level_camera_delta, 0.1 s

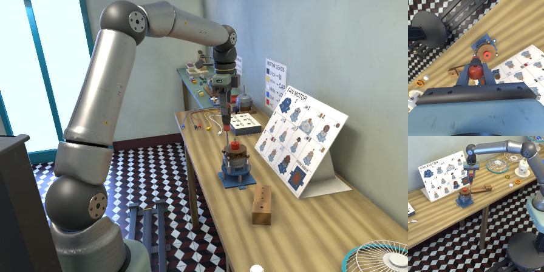R 49 332 1029, -1 100 0, 36 1 93, 29. Base. Camera 610, -2 38 93, 100 7 0

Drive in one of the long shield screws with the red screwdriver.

R502501500499546499491
